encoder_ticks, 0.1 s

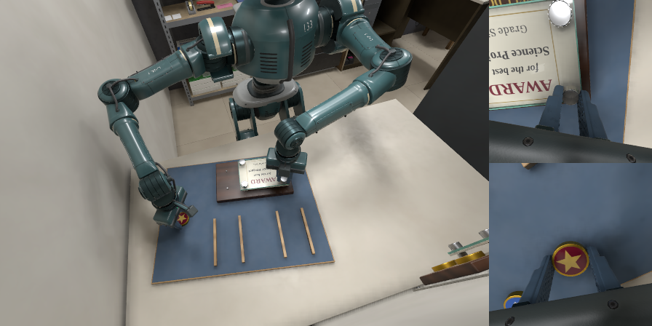R joints 74 77 -90 92 -94 75 -45, 421 -467 21, 0 0 -100, 88 -48 0, 44. L joints 93 -6 -104 77 -84 77 -128, 414 -113 67, 0 0 -100, 51 86 0, 20. Torso joints 357. Base. Camera 757 -296 685, -58 10 -81, 28 96 -8
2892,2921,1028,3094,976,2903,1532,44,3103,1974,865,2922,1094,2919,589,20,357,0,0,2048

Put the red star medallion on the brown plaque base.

2893,2922,1029,3096,976,2904,1533,34,3103,1974,865,2923,1094,2919,587,0,357,0,0,2048
